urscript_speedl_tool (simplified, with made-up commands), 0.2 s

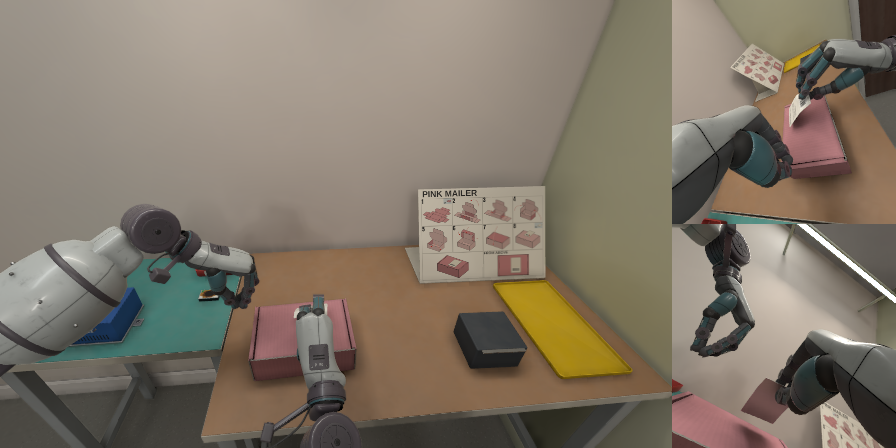R -53 516 454, -8 40 91, -4 -92 40, 0, tips 21 46 153, 30 63 155, 6 65 154. L -222 519 494, 0 100 0, -89 0 -47, 0, tips 21 -49 153, 30 -64 155, 6 -63 154. Base. Head 9 32. Camera 687, 0 53 85, 100 0 0

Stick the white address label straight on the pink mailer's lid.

right: speedl(in_tool([0.043, -0.006, 0.005, 0.03, -0.02, 0.01]), a=5)
right: rq_move(254)
right: set_thumb([0.000, 0.000, 0.000])
right: set_index([0.000, 0.000, 0.000])
right: set_middle([0.000, 0.000, 0.000])
left: speedl(in_tool([0.000, 0.003, 0.000, 0.00, 0.00, 0.00]), a=5)
left: rq_move(255)
left: set_thumb([0.000, 0.000, 0.000])
left: set_index([0.000, 0.000, 0.000])
left: set_middle([0.000, 0.000, 0.000])
set_base([0.000, 0.000, 0.00])
set_head([0.00, 0.00])
